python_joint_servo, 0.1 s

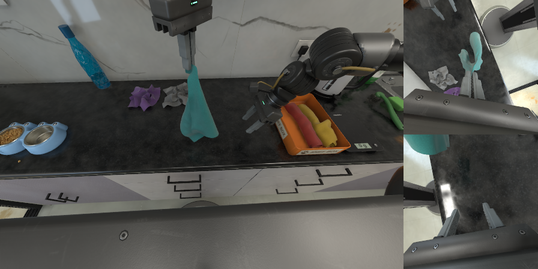R joints 108 49 -106 126 -58 13 80, 440 -202 108, 1 40 -92, 100 0 1, 55. L joints 148 -1 -115 92 -61 57 53, 441 10 352, 0 0 -100, -74 67 0, 2. Torso joints 687. Base. Head -3 56. Camera 121 -4 521, 56 -3 -83, -5 -100 0
right.servo_j([1.890, 0.855, -1.849, 2.198, -1.012, 0.227, 1.404])
right.gripper.move(0.055)
left.servo_j([2.584, -0.013, -2.013, 1.601, -1.060, 1.003, 0.919])
left.gripper.move(0.002)
torso.move(0.687)
base.move(0.000, 0.000, 0.000)
head.move(-0.054, 0.979)

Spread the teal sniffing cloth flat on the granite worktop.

right.servo_j([1.847, 0.906, -1.831, 2.187, -0.942, 0.244, 1.360])
left.servo_j([2.607, -0.016, -2.048, 1.621, -0.993, 1.006, 0.781])
left.gripper.move(0.000)
